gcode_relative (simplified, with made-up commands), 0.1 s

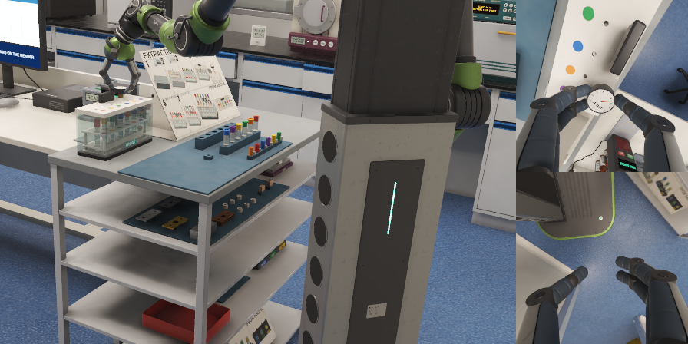R 151 -223 713, 0 0 -100, 100 0 0, 39, tips 0 -29 145, 12 28 147, -12 28 147. L 702 439 1027, -1 0 -100, 40 92 -1, 32, tips 0 25 145, 12 -24 147, -12 -25 146. Base. Camera -1176 649 1435, 89 -32 -33, -31 -95 7

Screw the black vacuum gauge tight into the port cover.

T1 G91 G1 X0.0 Y0.0 Z0.0 A0.0 B0.0 C0.0 S39.6
T2 G91 G1 X0.0 Y0.0 Z0.0 A0.0 B0.1 C-9.3 S17.5
